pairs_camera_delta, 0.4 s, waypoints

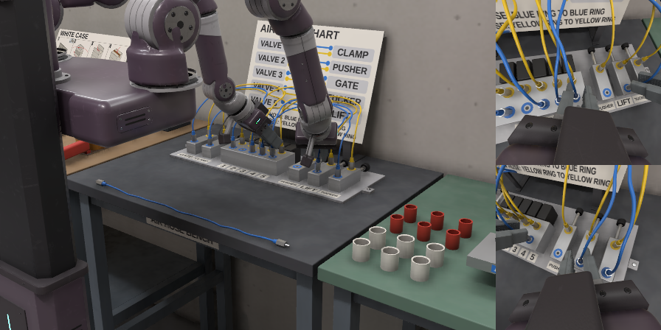R 172 -26 1612, 12 45 89, 99 3 -15, 20. L 67 -63 1696, 61 55 57, 50 29 -82, 20. Base. Camera 621, -2 -94 -34

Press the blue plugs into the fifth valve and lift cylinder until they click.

R: position x=+2 y=+0 z=+0 grip=-20 | L: position x=-1 y=-1 z=+2 grip=-20 | base forward=+0 left=+0 turn_left=+0.0
